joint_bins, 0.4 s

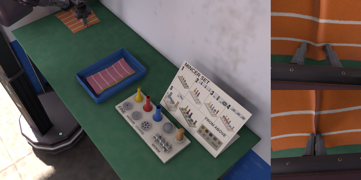R joints 48 -8 -52 23 -52 -48 14, 532 0 14, 0 0 -100, 96 -29 0, 2. L joints 63 -1 -140 12 -45 34 24, 597 205 13, 0 0 -100, -96 28 0, 41. Torso joints 913. Base. Camera -481 -1227 1267, 48 36 -80, 60 -80 -1

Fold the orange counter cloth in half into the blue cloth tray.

128 129 128 129 127 128 129 2 129 129 136 130 123 122 121 83 128 128 128 128
